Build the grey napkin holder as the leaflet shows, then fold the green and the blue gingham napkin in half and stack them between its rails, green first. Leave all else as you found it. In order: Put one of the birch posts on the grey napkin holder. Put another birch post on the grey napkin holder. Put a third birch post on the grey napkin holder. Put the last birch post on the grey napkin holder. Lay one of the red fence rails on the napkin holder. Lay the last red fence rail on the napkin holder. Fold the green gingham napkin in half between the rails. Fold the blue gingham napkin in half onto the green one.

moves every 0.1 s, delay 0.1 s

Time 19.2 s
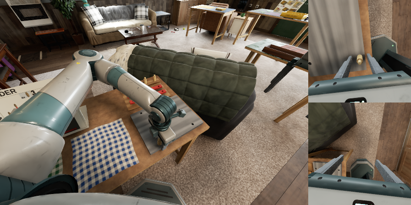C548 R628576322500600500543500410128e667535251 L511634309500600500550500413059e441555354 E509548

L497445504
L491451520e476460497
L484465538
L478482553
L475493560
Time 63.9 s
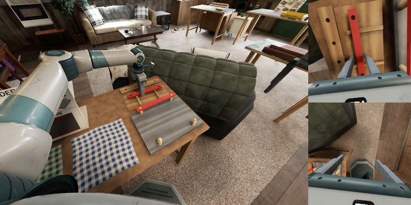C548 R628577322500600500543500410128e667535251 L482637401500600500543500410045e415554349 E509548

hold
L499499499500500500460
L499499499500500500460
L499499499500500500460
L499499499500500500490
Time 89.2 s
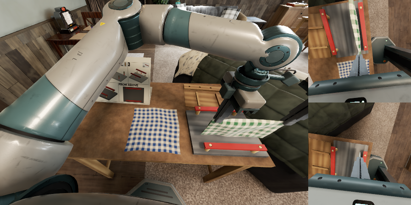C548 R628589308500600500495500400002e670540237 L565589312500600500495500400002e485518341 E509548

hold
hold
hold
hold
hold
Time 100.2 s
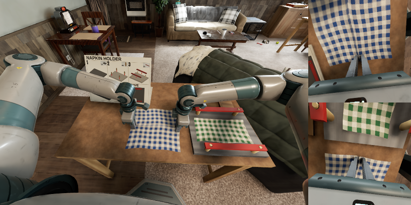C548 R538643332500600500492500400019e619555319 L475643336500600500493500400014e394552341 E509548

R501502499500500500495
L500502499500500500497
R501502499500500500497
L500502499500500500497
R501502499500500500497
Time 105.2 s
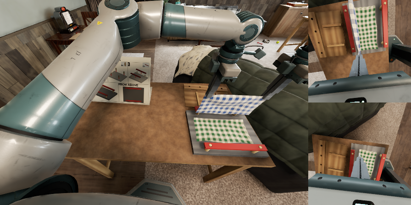C548 R629589341500600500494500400002e663534264 L567589345500600500494500400002e482518342 E509548

L498499500
hold
hold
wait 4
R499511500 L499511500
R499524502 L499524501
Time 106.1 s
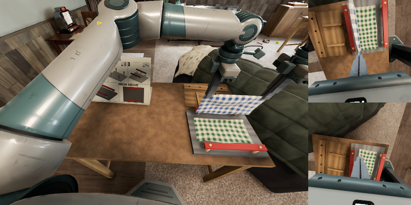C548 R629589341500600500494500400002e663534264 L567589345500600500494500400002e482518342 E509548

R500537503 L499537502
R500541502 L499541501e503524505
R499537494 L498537494e502520504
R498532485501500499500 L497532485e502516503
R497525476 L497525475500500499500e503512502
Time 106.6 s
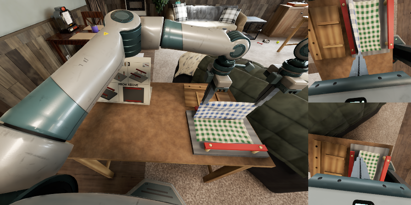C548 R629603341500600499494499400002e663540264 L567603345499600500494500400002e482525344 E509548

R497523471 L497523470
R497523468 L498523468
R497524468 L498525468
R497525468 L497526468
R497526468 L497527468
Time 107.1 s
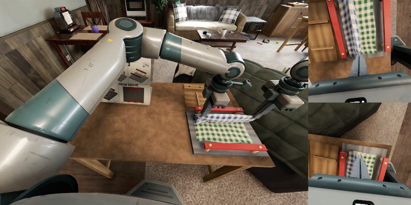C548 R629614330501600500494500400002e667545254 L566614334500600501494501400002e483530345 E509548

R498527470 L497526470
R497527471 L497527471
R498528472 L498528473e512514497
R498528473 L498528474
R498526475 L498526476
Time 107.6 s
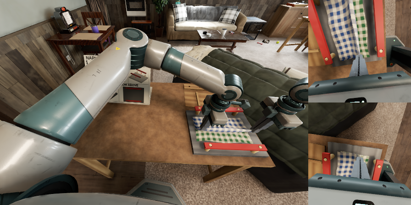C548 R628626318501600500494500400002e669549244 L565626321500600500494500400002e486536345 E509548

R498522479 L497523479
R498514486 L498515486
hold
R499501498
hold
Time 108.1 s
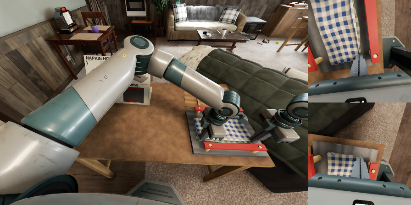C548 R627635310500600500494500400002e670551239 L565635314500600500494500400002e490541344 E509548

L499499499
hold
hold
R499498499500500500517 L499499499500500500517
hold
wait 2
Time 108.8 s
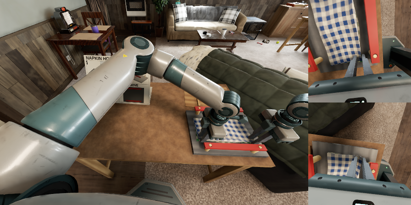C548 R627635310500600500494500400019e670551238 L565635314500600500494500400019e490541344 E509548

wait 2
R498493497 L498493497
R498485495 L498486494
R498474495 L498474495
R499465497 L499465497
R499459500 L499458500
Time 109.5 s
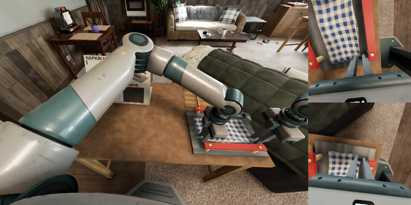C548 R627630309500600500494500400019e670551237 L565630313500600500494500400019e490539344 E509548

R499454501e500487500 L499455501e496472497
R499452501 L499452501
R499451501 L499451502
R499457501 L499457501
R498467501 L499467501
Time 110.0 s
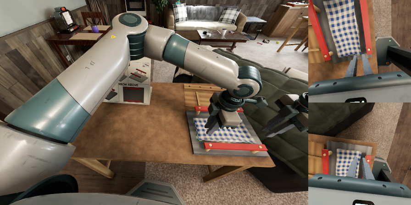C548 R627610310500600500494500400019e670545236 L565610313500600500494500400019e487526343 E509548

R499480501 L499480500
L499491500
hold
hold
hold
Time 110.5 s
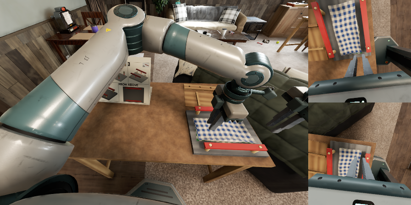C548 R627604310500600500494500400019e670544237 L565604314500600500494500400019e486522342 E509548

R502496493500500500540 L487496500500500500540
R506493486500500500540 L473493500500500500540
R511489477500500500540 L456489502500500500540e463488510
R514487471500500500540 L445486502500500500540
R517485467500500500540 L438485502500500500540
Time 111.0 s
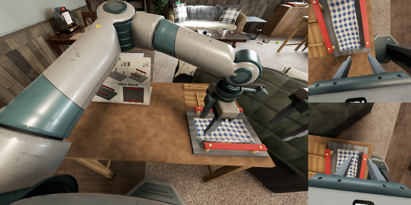C548 R630602305500600500494500400075e670544233 L556602314500600500494500400080e479520344 E509548

R519484464500500500538 L436485502500500500533
R520483463 L436485502
R520483463 L436485503
R518484465 L437485502e440490500
R516486469 L439485502
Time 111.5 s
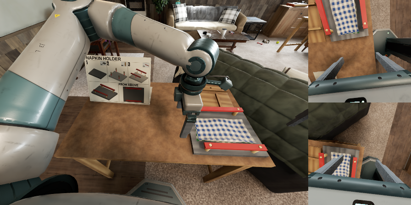C548 R639595291500600501494501400128e670547215 L529595316501600501494501400128e454515348 E509548

R513488475 L449487501
R510491481 L461490501
R505495489 L477495500
L489497500
L496499500
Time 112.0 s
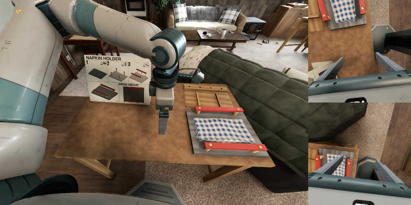C548 R644591282500600500494500400128e669550205 L512591317501600500494500400128e434512347 E509548

L498499500500500501500
hold
R499498499
hold
hold
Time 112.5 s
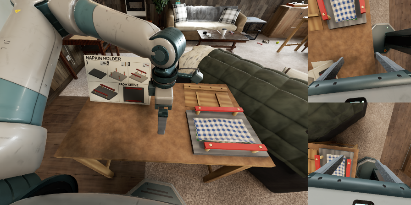C548 R644591282500600500494500400128e668550205 L512591317500600500494500400128e433512347 E509548

hold
hold
hold
hold
hold
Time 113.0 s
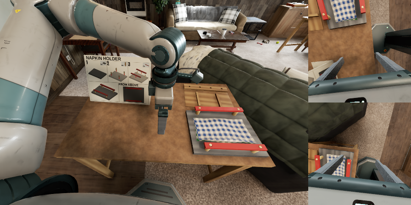C548 R644591282500600500494500400128e668550205 L512591317500600500494500400128e433512347 E509548

done
